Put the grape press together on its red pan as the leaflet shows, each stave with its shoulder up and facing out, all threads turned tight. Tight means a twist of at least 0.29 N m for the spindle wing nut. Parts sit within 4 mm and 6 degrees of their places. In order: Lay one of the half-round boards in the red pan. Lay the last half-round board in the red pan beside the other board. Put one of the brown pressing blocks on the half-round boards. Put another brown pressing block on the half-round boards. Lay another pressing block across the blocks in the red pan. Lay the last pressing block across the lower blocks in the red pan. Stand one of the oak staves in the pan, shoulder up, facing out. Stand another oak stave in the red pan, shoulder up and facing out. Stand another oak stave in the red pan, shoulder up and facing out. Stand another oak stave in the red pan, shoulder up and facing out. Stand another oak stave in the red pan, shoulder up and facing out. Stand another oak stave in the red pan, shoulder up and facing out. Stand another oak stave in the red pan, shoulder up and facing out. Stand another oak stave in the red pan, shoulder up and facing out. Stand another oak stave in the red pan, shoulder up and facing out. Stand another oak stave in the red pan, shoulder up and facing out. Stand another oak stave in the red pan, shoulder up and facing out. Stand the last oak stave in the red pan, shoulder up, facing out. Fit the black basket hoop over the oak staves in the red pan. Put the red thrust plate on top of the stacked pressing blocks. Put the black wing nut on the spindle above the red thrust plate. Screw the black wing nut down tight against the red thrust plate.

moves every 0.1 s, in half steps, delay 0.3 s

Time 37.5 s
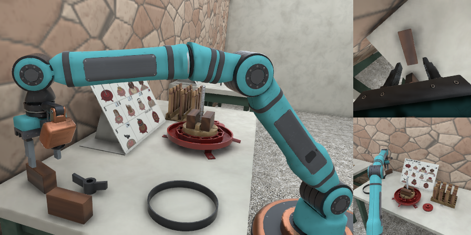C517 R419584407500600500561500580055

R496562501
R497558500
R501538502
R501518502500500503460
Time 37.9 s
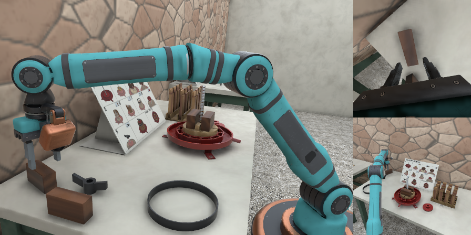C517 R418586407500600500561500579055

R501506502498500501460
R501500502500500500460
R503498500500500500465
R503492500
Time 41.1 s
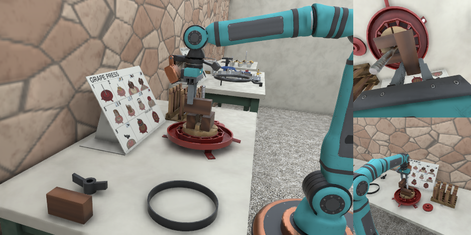C517 R518560494499600499472499404034

hold
hold
R503506503
R506514506500498500500
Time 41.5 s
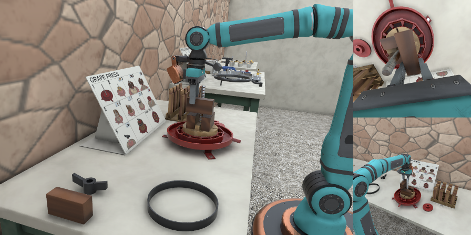C517 R519560497500600500470500405034

R507516508
R506512505
R502506501
hold
hold
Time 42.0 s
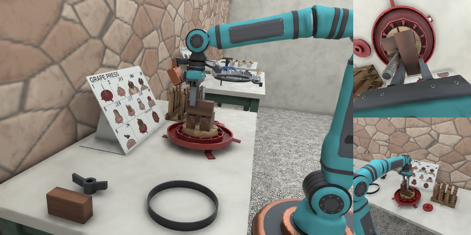C517 R520563498500600500471500404034

hold
R502498499501500502510
R502498499501500502508
hold
hold
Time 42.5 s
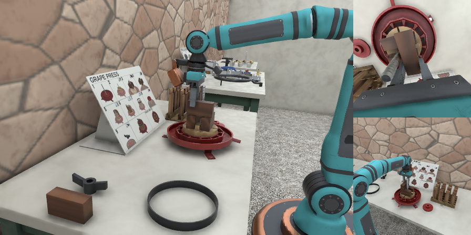C517 R520563498500600500471500404034

R502482499
R502458499
R496434487
R485420463
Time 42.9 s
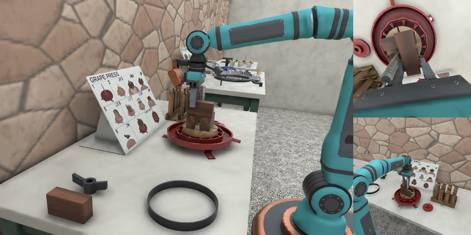C517 R520564498500600500471500404042

R467432426
R448458390
R436488365
R430512350
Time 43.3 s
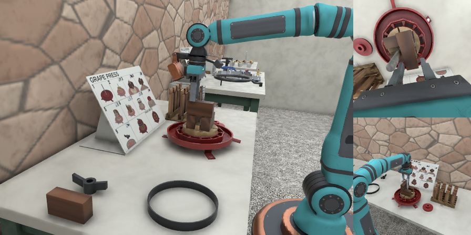C517 R519556497499600500471500404042

R429528346498500501513
R426536345
R423540348
R421544348
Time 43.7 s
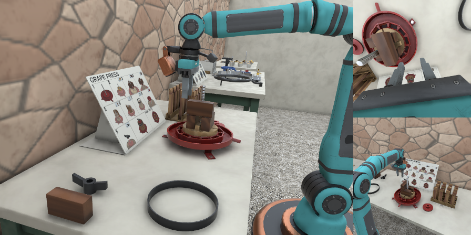C517 R510552479500600501471501404042

R416544352
R413544355
R407546359
R402546362
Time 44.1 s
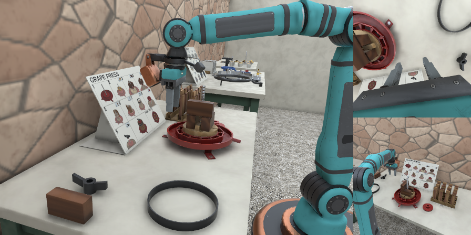C517 R498558455500600501471501404055

R396546364
R393544367498502501500
R389544373
R386544378
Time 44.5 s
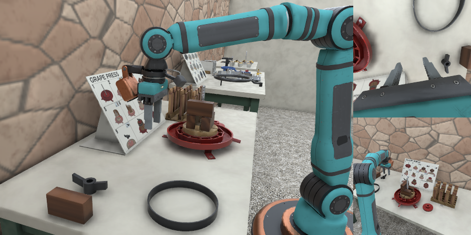C517 R484565433500600501471501404055

R383544379
R382544382
R382544384
R388542390
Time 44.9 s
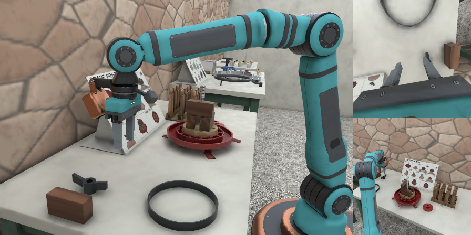C517 R467572413500600500470500404055

R403536404
R423528426
R449516449
R470506472
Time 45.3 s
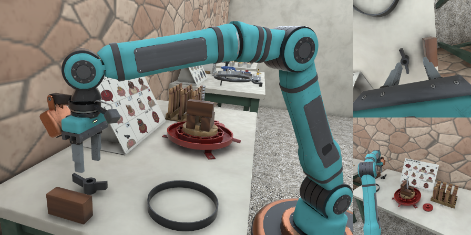C517 R448580394500600500470500405055

R488500489
hold
hold
hold
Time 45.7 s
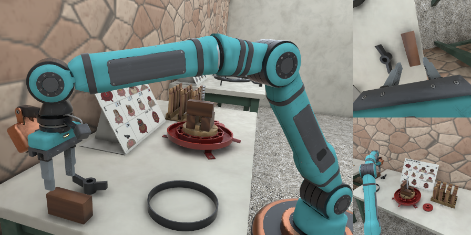C517 R438584384500600500470500405055

hold
hold
R503494503
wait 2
R501520504
R501544504
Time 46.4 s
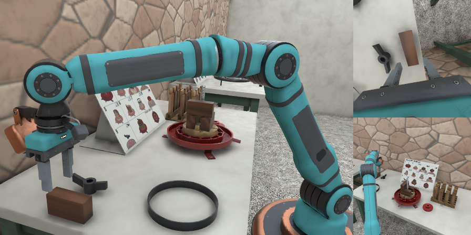C517 R437584384500600500470500405055

R501560502
R501558502
R503538501
R503520501500502500460
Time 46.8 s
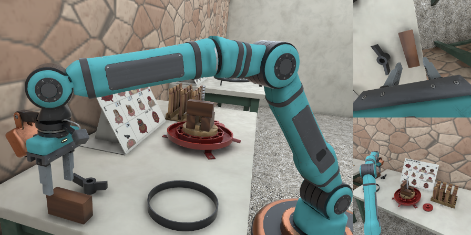C517 R437588384500600500470500405055

R503504501500502500460
R503500501500500500460
R503496501500500500465
R503492501
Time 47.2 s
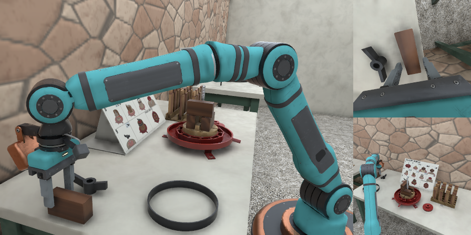C517 R437595384500600500470500405045

R503468503
R507436510
R524402536
R544382566
R565388599
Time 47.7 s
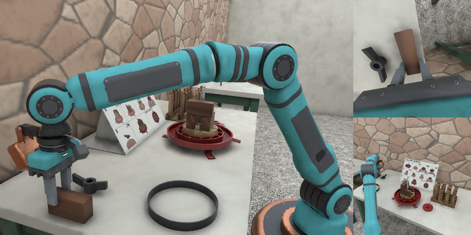C517 R437594384500600500470500405034

R581402621
R589418635
R593426642
R596428644
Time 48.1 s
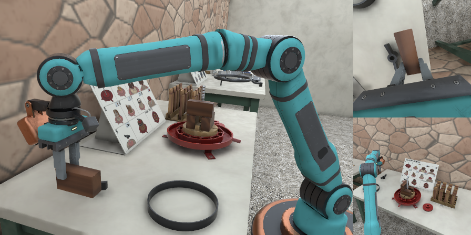C517 R442579392500600500470500405034

R596428644
R596428644
R596428644
R596428644
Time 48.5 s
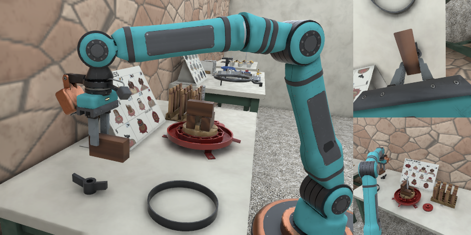C517 R456567413499600500470499405034

R596428644
R596428644
R594428644
R594428644
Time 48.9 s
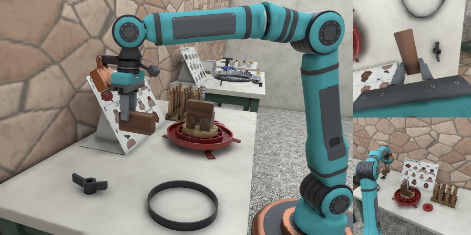C517 R470557435499600499470499405034

R595430646
R597428646
R597428646
R596428644
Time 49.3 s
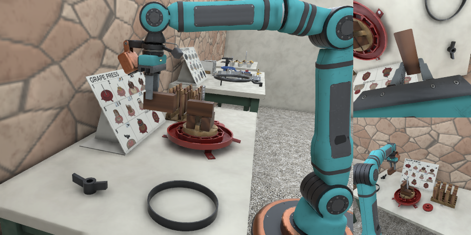C517 R485546457499600499470499405034

R594428644502498499500
R594428644
R594430644
R595430644
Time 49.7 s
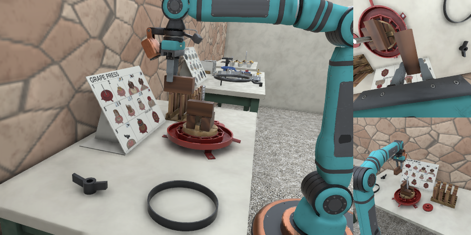C517 R499536479499600499470499405034

R594442641
R583488621
R567548595
R541610552
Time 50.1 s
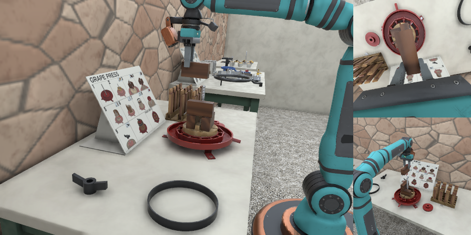C517 R514526502499600499471499404034

R517646516
R503660491
R495654478
R494624475
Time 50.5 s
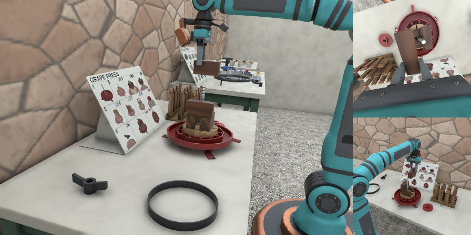C517 R525529518499600499470499404034

R494588473
R496548480
R498522488
hold
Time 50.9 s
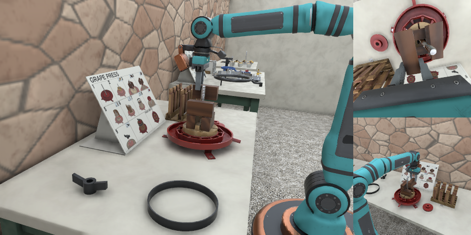C517 R525553516500600500471500404034

R501498497
hold
hold
hold
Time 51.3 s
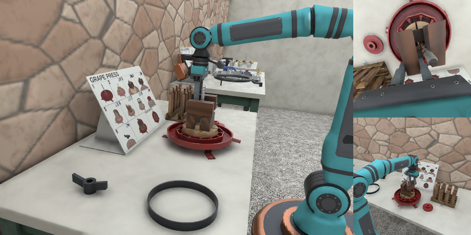C517 R524560514500600500470500404034

hold
R501496498
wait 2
R501506491
R500516487500498500500
R500518487
R500514492
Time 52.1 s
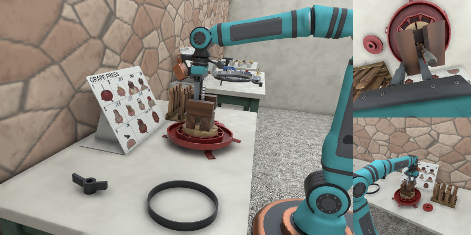C517 R524560514500600500470500404034

hold
hold
R502498499
hold
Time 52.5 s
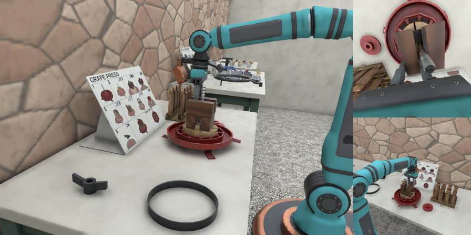C517 R524563512500600500471500404034

hold
R502498499500500500510
R502498499500500500508
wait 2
R502482499
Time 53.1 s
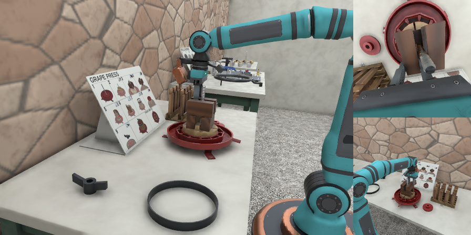C517 R524563512500600500471500404038

R502458499
R503428510501490502500
R503406524501470502500
R502414558500442500500
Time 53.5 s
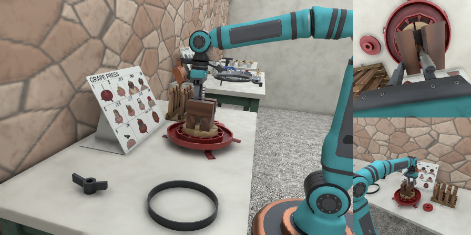C517 R524563512500600500471500404042

R503444596500416500500
R504480629500396498500
R505508648500384498500
R506522655502380500485
